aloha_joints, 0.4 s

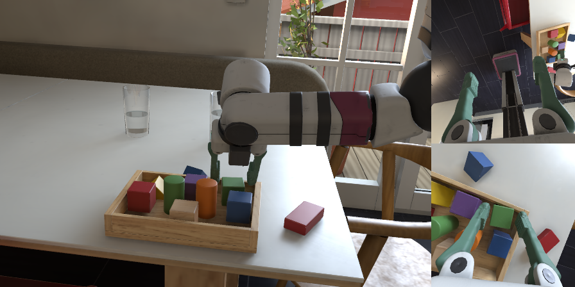R joints -6 7 90 -22 -80 -96, 311 -413 66, 7 -49 -87, -99 -14 0, 49. L joints 92 -5 29 -162 113 -149, 522 -69 437, 0 0 -100, 0 -100 0, 100. Torso joints 870. Camera 268 271 386, 11 -93 -36, -99 -13 5
[1.603, -0.096, 0.512, -2.827, 1.975, -2.600, 1.00, -0.110, 0.128, 1.572, -0.392, -1.393, -1.672, 0.49, 0.870]

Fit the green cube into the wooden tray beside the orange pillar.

[1.604, -0.096, 0.510, -2.827, 1.974, -2.601, 1.00, -0.108, 0.125, 1.535, -0.397, -1.359, -1.656, 0.30, 0.870]
